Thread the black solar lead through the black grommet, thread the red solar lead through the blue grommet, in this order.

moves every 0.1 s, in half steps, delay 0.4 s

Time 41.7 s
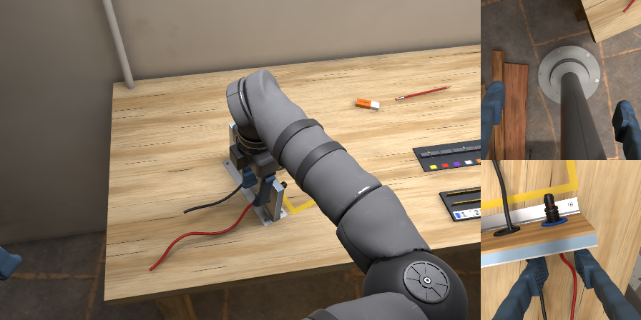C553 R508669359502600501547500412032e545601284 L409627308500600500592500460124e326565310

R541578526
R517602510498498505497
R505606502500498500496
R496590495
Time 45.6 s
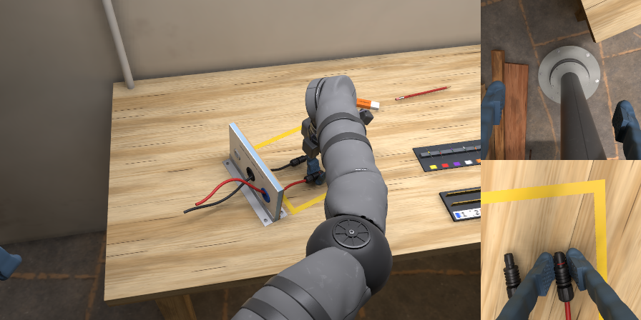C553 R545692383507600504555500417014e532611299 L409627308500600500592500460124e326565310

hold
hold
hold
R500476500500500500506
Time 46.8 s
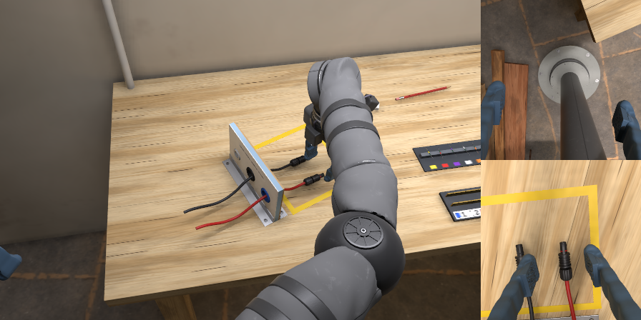C553 R545680384508600505555500417054e534606298 L409627308500600500592500460124e326565310

hold
R500490500
hold
hold
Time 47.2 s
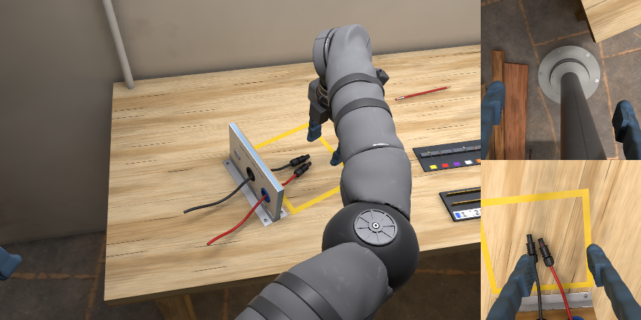C553 R545664383508600505555500417061e535599297 L409627308500600500592500460124e326565310

hold
hold
hold
hold
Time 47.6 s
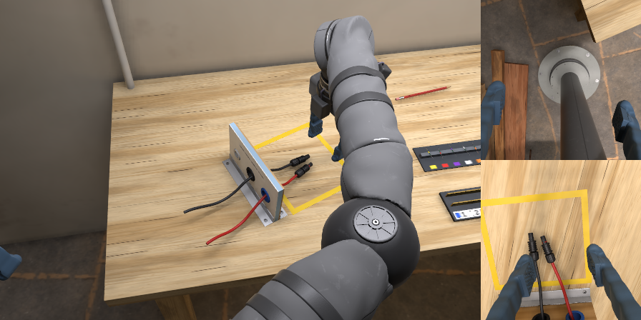C553 R545662383508600505555500417061e535597297 L409627308500600500592500460124e326565310

hold
hold
hold
hold
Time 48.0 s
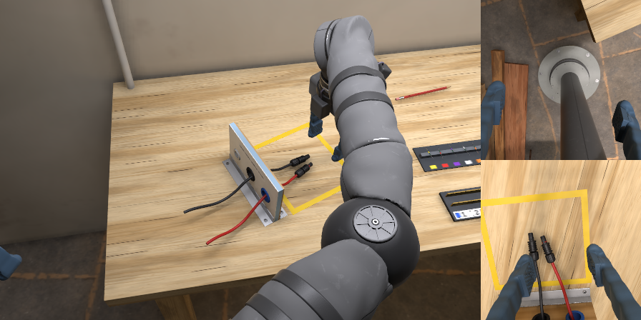C553 R545662383508600505555500417061e535597297 L409627308500600500592500460124e326565310

hold
hold
hold
hold
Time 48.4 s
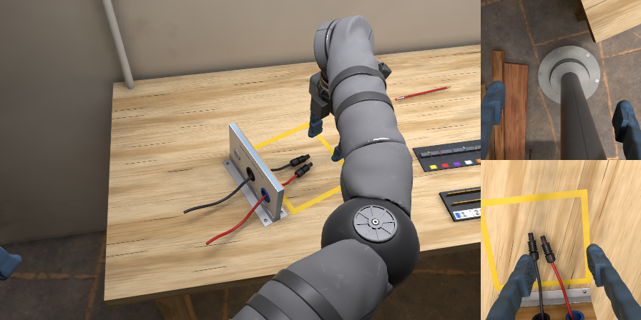C553 R545662383508600505555500417061e534597297 L409627308500600500592500460124e326565310

done
